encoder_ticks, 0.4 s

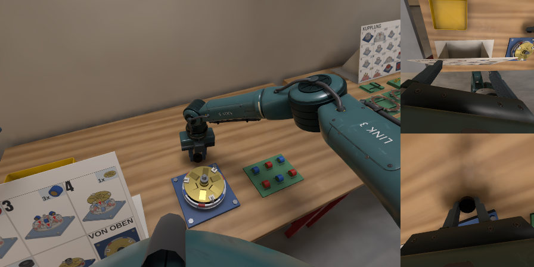R joints 83 9 -117 62 -83 62 -130, 531 -59 18, 0 -1 -100, 6 -100 1, 34. L joints 117 73 -85 117 113 -113 51, 340 322 382, 0 -1 -100, 2 -100 1, 110. Torso joints 487. Base. Head -8 45. Camera 110 -11 567, 70 -10 -71, -14 -99 0
2992,2148,716,2756,1101,2755,570,34,3377,2874,1085,3378,3334,764,2623,110,487,0,0,2048,1959,2562

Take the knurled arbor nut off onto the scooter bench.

2982,2144,714,2745,1098,2748,565,0,3377,2874,1085,3377,3334,764,2622,110,487,0,0,2048,1960,2562
